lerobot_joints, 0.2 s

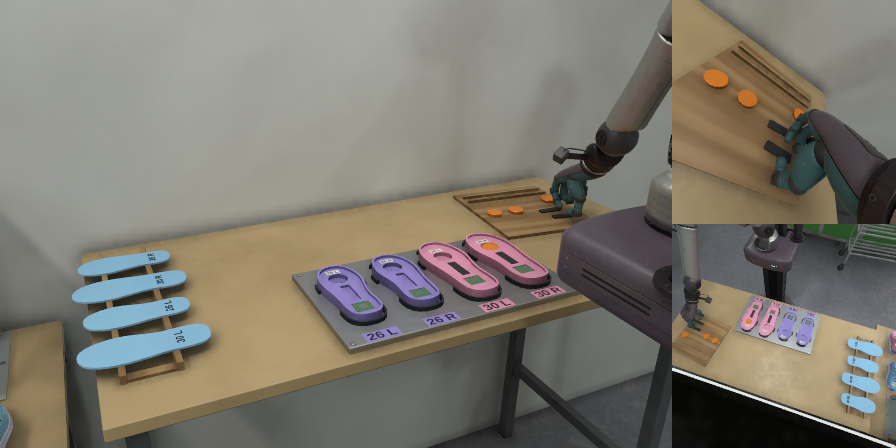R joints 43 54 16 100 -28 -8 1, 550 -233 15, 0 0 -100, 99 -17 0, 14, tips 17 26 106, 17 67 108, 6 44 75, -10 40 66, -22 39 59. Torso joints 750. Base. Camera -457 739 555, 85 -35 -40, -38 -92 -1
{"j1.pos": 43.4, "j2.pos": 54.4, "j3.pos": 15.6, "j4.pos": 100.0, "j5.pos": -28.0, "j6.pos": -7.9, "j7.pos": 0.6, "grip.pos": 15, "thumb_x.pos": 17.1, "thumb_y.pos": 26.4, "thumb_z.pos": 106.4, "index_x.pos": 17.2, "index_y.pos": 67.2, "index_z.pos": 107.7, "middle_x.pos": 6.3, "middle_y.pos": 43.7, "middle_z.pos": 74.5, "ring_x.pos": -9.6, "ring_y.pos": 40.0, "ring_z.pos": 65.6, "little_x.pos": -21.6, "little_y.pos": 39.2, "little_z.pos": 59.4, "t1.pos": 749.6, "forward.pos": 0.0, "left.pos": 0.0, "turn_left.pos": 0.0}

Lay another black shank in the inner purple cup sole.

{"j1.pos": 43.8, "j2.pos": 54.6, "j3.pos": 15.8, "j4.pos": 99.9, "j5.pos": -28.3, "j6.pos": -7.8, "j7.pos": 0.5, "grip.pos": 14, "thumb_x.pos": 16.8, "thumb_y.pos": 26.7, "thumb_z.pos": 106.4, "index_x.pos": 17.1, "index_y.pos": 66.9, "index_z.pos": 107.6, "middle_x.pos": 6.3, "middle_y.pos": 43.7, "middle_z.pos": 74.6, "ring_x.pos": -9.7, "ring_y.pos": 40.8, "ring_z.pos": 65.2, "little_x.pos": -21.4, "little_y.pos": 39.2, "little_z.pos": 59.5, "t1.pos": 749.6, "forward.pos": -0.2, "left.pos": 0.0, "turn_left.pos": 0.0}
